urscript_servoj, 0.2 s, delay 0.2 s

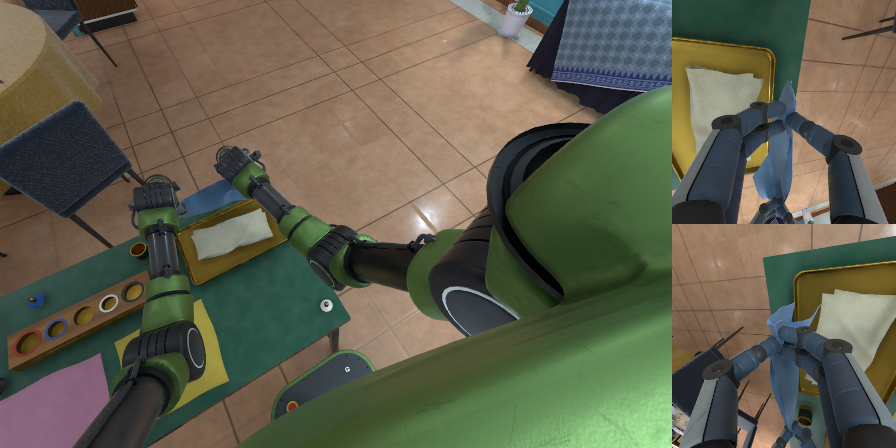R joints -14 29 66 -19 -41 -158, 760 -89 146, 29 0 -96, -96 1 -29, 0, tips 0 -12 142, 12 2 143, -12 0 144. L joints -12 29 67 -15 -40 -162, 762 103 147, 29 0 -96, 96 -1 29, 0, tips 0 10 143, 12 -7 145, -12 -5 145. Torso joints 713. Base. Head -32 60. Camera 92 -35 902, 42 -27 -87, -53 -85 0
servoj([-0.2400, 0.5087, 1.1592, -0.3250, -0.7139, -2.7520]) # right
rq_move(255) # right
set_thumb([0.000, -0.012, 0.142]) # right
set_index([0.012, 0.002, 0.143]) # right
set_middle([-0.012, 0.000, 0.144]) # right
servoj([-0.2098, 0.5005, 1.1727, -0.2605, -0.6996, -2.8312]) # left
rq_move(255) # left
set_thumb([0.000, 0.010, 0.143]) # left
set_index([0.012, -0.007, 0.145]) # left
set_middle([-0.012, -0.005, 0.145]) # left
set_torso([0.713])
set_base([0.000, 0.000, 0.0000])
set_head([-0.5589, 1.0469])

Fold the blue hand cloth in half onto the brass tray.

servoj([-0.2340, 0.5724, 0.9589, -0.5106, -0.4721, -2.5740]) # right
set_thumb([0.000, 0.005, 0.133]) # right
set_index([0.012, -0.009, 0.138]) # right
set_middle([-0.012, -0.013, 0.137]) # right
servoj([-0.2042, 0.5654, 0.9728, -0.4039, -0.4535, -2.6878]) # left
set_thumb([0.000, -0.009, 0.133]) # left
set_index([0.012, 0.009, 0.137]) # left
set_middle([-0.012, 0.010, 0.137]) # left
set_head([-0.5569, 1.0472])
